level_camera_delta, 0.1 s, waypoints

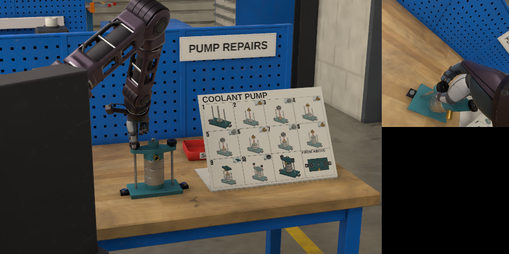R -169 555 1630, 0 100 0, -11 0 99, 28, tips 13 18 104, 20 59 105, 5 59 105, -8 34 54, -18 32 50. Base. Camera 712, 0 30 96, 100 0 0

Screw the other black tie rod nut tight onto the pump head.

R502500500501420500494t500507499i499497500m500497499r500500501l500501499 B500500500
